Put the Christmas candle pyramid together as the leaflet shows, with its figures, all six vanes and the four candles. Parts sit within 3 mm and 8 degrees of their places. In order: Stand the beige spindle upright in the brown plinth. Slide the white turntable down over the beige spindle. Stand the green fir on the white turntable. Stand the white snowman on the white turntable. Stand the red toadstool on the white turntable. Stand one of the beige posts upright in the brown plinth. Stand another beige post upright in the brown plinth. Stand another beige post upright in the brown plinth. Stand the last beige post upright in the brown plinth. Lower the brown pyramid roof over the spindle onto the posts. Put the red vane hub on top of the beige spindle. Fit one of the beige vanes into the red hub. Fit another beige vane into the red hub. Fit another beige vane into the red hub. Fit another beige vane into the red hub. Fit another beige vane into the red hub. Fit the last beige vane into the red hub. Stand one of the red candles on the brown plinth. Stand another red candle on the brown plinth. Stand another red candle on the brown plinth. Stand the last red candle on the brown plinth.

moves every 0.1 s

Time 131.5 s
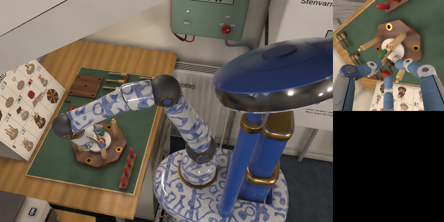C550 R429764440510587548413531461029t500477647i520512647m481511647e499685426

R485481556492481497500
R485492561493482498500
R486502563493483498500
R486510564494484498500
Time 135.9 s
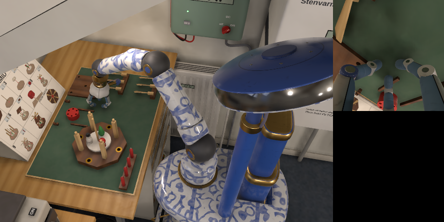C550 R418806517481598510503511401030t500477647i520512647m481511647e490704474

R500489499
R500490500
hold
hold
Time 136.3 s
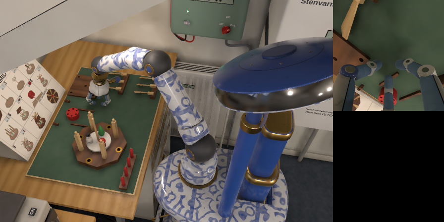C550 R418802517481598510503511401030t500477647i520512647m481511647e491703473

hold
R495500506
R491500512
R485501519
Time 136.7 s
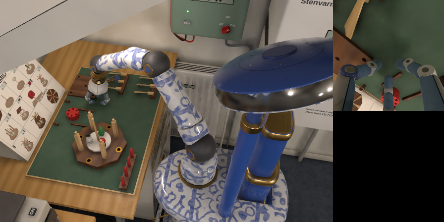C550 R416802519481598510503511401030t500477647i520512647m481511647e490705474

R480500525
R477501528
R479502526
R483504521
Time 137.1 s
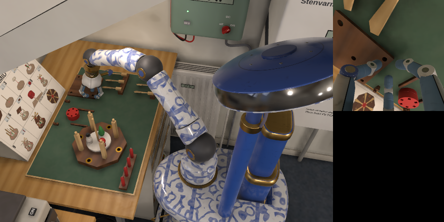C550 R407802530481598509503510401030t500477647i520512647m481511647e483716480

R487506516
R491506511
R495504507
R498502503
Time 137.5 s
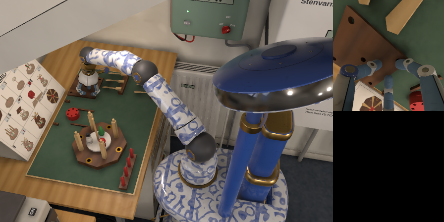C550 R403804534481598509503510401030t500477647i520512647m481511647e479724483

hold
hold
hold
hold
R500502500500499500500
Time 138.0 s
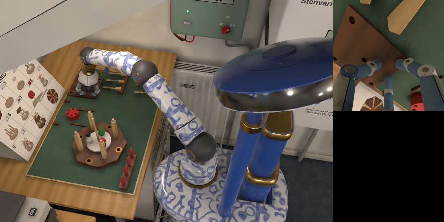C550 R403805535481598510503511401030t500477647i520512647m481511647e479724483

R501503499
R501504499
R500499500
hold
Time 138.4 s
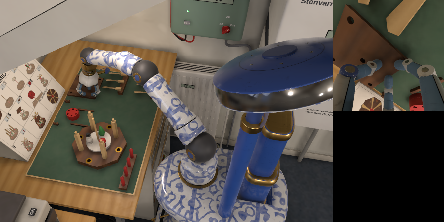C550 R403805535481598510504511401029t500477647i519511646m481511647e479724483

hold
R500500500
hold
hold
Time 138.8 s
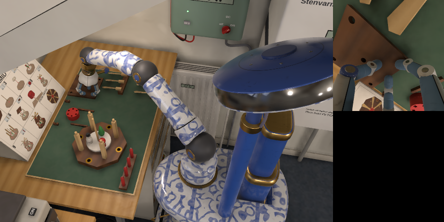C550 R403805535481598510504511401029t500477647i519512647m481511647e479724483

hold
R500502500
R500503500
R500504500
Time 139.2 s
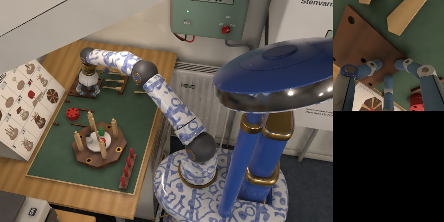C550 R403805535481598510504511401029t500477647i519511646m481511647e479724483

hold
R500502500i502500501
Ri502501501
R500502499
R502502497i503501502
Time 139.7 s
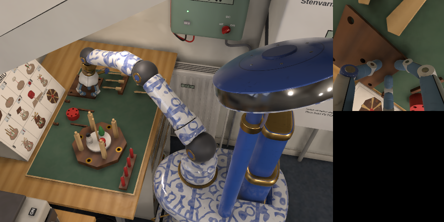C550 R403806535481598510504511401028t500477647i518511646m481511647e479724483

R504502495
R506501493i505503503
R508502490i506504503
R510503488i506505503
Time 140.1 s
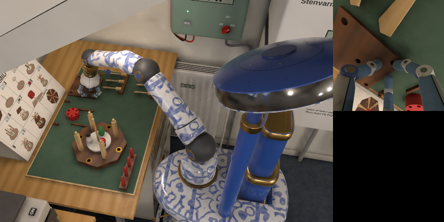C550 R405806533481598510504511401027t500477647i517509645m481511647e481720482

R510503487i507506503
R510503487i509507504
R511504487
R510502488i502501500
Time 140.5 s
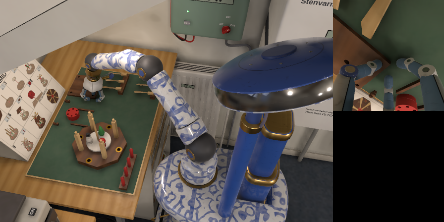C550 R409807527481598510504511401031t500477647i522513648m481511647e485714479

R510502487i497498498
R510502487
R510503487
R509502488
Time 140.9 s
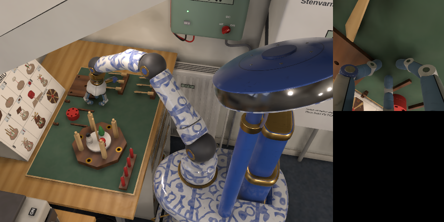C550 R414807523480598510504511401030t500477647i521512647m481511647e487709477

R509501489
R508501490i500500501
R505502493
R503502496i501501501
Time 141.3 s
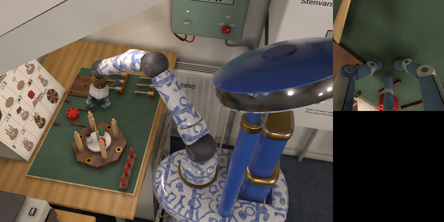C550 R417808518480598510504511401027t500477647i518509646m481511647e489706475

hold
Ri504504502
Ri505505502
Ri506506503
R500501500
R499503500i507506503
R498501501501499500500t500496500i511509503m496502500
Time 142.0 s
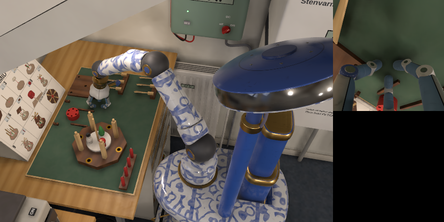C550 R418808518481598510504511401027t500477647i517509645m481511647e489706475

R496492503503497501500t500491500i517512503m492504500
R493482508507494502500i518513502m493504500
R489473517513490503500i512508501
R483472527517487503500i499499499
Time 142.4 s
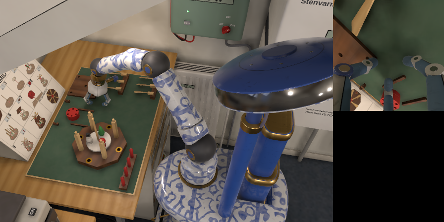C550 R415802522477596518512521403052t500469647i534521648m474515647e490704473

R476475536518485502500i494495499
R471480543519485501500
R469486547519487501500
R468492548518488501500
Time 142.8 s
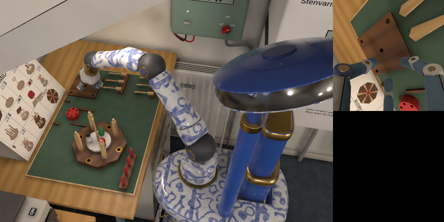C550 R402793538469588536530545416048t500468647i528517647m473516647e486709475

R468497550518488500500
R468503549518489500500
R469510547516491500500
R472517542512494500500
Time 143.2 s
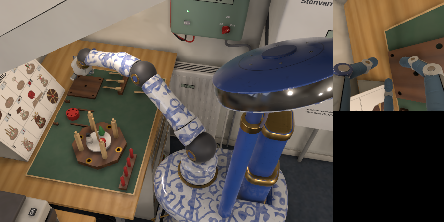C550 R388793558462578549542562434048t500468647i528516647m473516647e477725481

R478523534507497500500
R486522522504499501500
R493516512
R497509505
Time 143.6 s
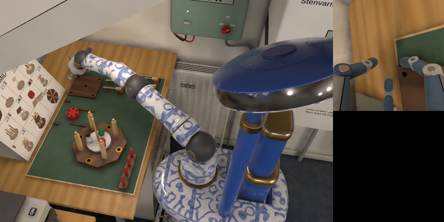C550 R382801568461575553544566439048t500468647i528516647m473516647e470746485

R499504502501500500500
hold
hold
hold
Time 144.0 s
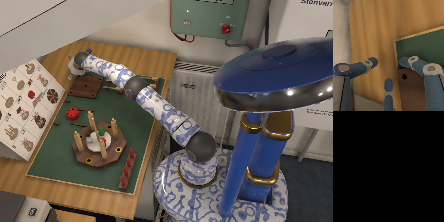C550 R381802568461575553544566439048t500468647i528516647m473516647e470748485

R500503499
R500506499
R501508499
R501509499501499501500
